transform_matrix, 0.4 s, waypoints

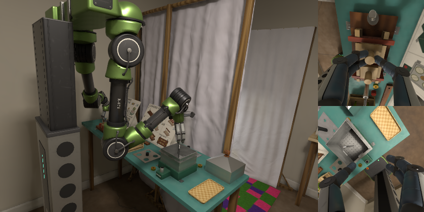R 390 -251 1072, 16 -2 -99, -57 -82 -8, 69, tips 0 -44 145, 12 43 147, -12 42 147. L 441 673 894, -4 -2 -100, 100 0 -4, 12, tips 0 15 144, 12 -14 146, -12 -14 145. Base. Camera -295 -846 1436, 65 72 -23, 75 -66 6
right matrix: 0.807 -0.568 0.158 0.390 -0.573 -0.819 -0.019 -0.251 0.140 -0.075 -0.987 1.072; gripper: 0.069; thumb: 0.000 -0.044 0.145; index: 0.012 0.043 0.147; middle: -0.012 0.042 0.147
left matrix: 0.000 0.999 -0.040 0.441 1.000 -0.001 -0.022 0.673 -0.022 -0.040 -0.999 0.894; gripper: 0.012; thumb: 0.000 0.015 0.144; index: 0.012 -0.014 0.146; middle: -0.012 -0.014 0.145
base: 0.000 0.000 0.000

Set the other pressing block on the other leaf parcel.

right matrix: 0.812 -0.562 0.154 0.390 -0.567 -0.823 -0.016 -0.251 0.136 -0.075 -0.988 1.072; middle: -0.012 0.043 0.147
left matrix: 0.000 1.000 -0.023 0.438 1.000 0.000 -0.007 0.671 -0.007 -0.023 -1.000 0.893; gripper: 0.000; thumb: 0.000 0.002 0.139; index: 0.012 -0.003 0.141; middle: -0.012 -0.004 0.141
base: 0.000 0.001 0.000
